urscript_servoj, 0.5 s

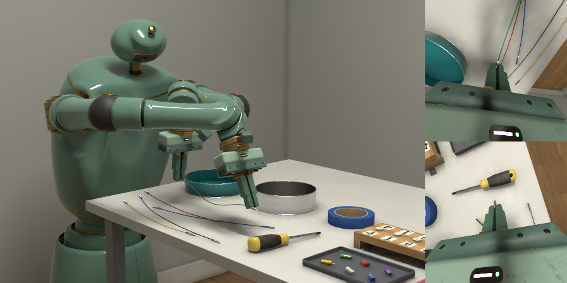R joints 121 22 -101 61 -127 85 -147, 790 -208 80, 46 -13 -88, -27 -96 0, 4. L joints 110 -14 -76 71 140 -134 -59, 484 -131 80, -12 3 -99, -24 -97 0, 4. Torso joints 111. Camera 1760 -1431 524, -65 73 -19, 75 66 -1
servoj([2.1106, 0.3889, -1.7570, 1.0611, -2.2251, 1.4837, -2.5674]) # right
rq_move(247) # right
servoj([1.9180, -0.2391, -1.3183, 1.2383, 2.4388, -2.3340, -1.0256]) # left
rq_move(247) # left
set_torso([0.111])

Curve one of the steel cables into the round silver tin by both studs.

servoj([2.2150, 0.2116, -1.9373, 0.9761, -2.3125, 1.9985, -1.9766]) # right
rq_move(255) # right
servoj([1.9788, 0.0631, -1.3561, 1.6066, 2.5450, -2.2346, -0.7937]) # left
rq_move(255) # left
